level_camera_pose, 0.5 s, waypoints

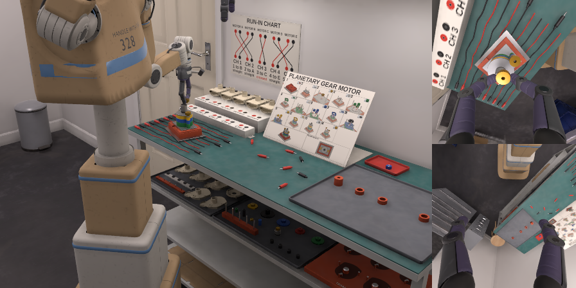R 28 170 1197, 0 100 0, 14 0 99, 126, tips 0 -74 146, 0 74 147. L -137 645 1960, 0 100 0, -28 0 -96, 20, tips 0 17 145, 0 -19 146. Base. Camera 809, 0 40 92, 100 1 0
R507543549500600500514500599126t500500500i500500500 L466661740500600500472500404020t500500500i500500500 B500500500

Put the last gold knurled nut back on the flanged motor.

L458666753500600501488501401005t500486494i500521491
